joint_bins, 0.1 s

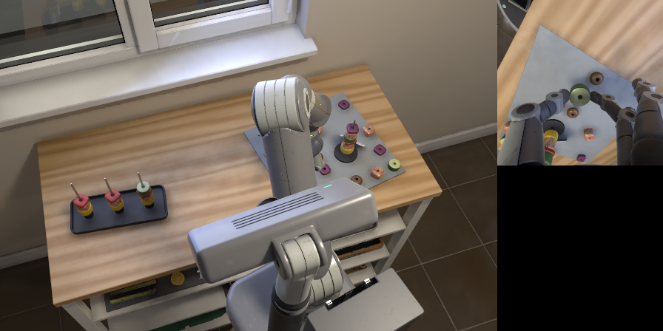R joints 4 31 -33 121 23 41 -98, 452 -242 942, 5 2 -100, 90 43 5, 34, tips 0 -30 176, 30 99 175, 0 27 178, -30 99 175. Torso joints 815. Base. Camera -228 314 2266, 48 -26 -84, -48 -88 0

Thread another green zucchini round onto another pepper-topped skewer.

116 128 126 123 124 133 141 32 128 128 128 128 128 128 128 128 128 128 127 128 128 128 128 128
